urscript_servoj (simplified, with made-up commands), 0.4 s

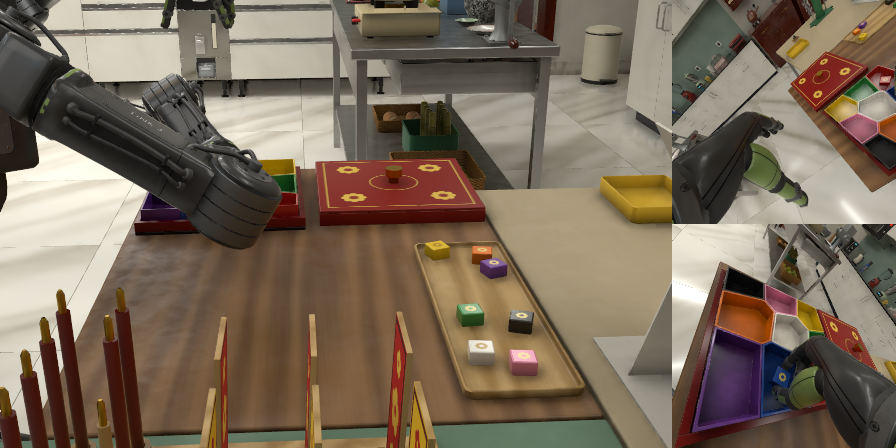R joints 51 35 -73 129 32 -80 52, 375 -31 27, 0 0 -100, 84 54 0, 12, tips 15 29 125, 15 68 126, 6 44 69, -10 41 61, -22 40 55. L joints 75 57 -42 100 85 -89 3, 500 275 275, 1 0 -100, -82 57 0, 96, tips 15 12 123, 21 -106 124, 4 -106 125, -13 -107 122, -28 -104 102. Torso joints 323. Base. Camera -118 -1213 495, 49 79 -37, 85 -53 -1
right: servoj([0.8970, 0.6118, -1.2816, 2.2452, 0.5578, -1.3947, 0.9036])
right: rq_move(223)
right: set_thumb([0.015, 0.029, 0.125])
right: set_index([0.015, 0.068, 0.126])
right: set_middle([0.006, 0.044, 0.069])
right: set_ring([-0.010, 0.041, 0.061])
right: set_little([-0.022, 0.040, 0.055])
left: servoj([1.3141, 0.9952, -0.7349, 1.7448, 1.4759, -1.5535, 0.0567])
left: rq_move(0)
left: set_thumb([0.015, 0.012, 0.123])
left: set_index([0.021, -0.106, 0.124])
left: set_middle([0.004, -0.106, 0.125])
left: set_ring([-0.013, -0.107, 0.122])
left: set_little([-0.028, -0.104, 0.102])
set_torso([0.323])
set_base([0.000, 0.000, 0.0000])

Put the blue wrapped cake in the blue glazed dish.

right: servoj([0.8960, 0.6112, -1.2817, 2.2447, 0.5559, -1.3940, 0.9042])
right: rq_move(201)
right: set_thumb([0.015, 0.023, 0.125])
right: set_index([0.015, 0.074, 0.126])
right: set_little([-0.021, 0.040, 0.054])
set_base([0.000, 0.000, -0.0004])
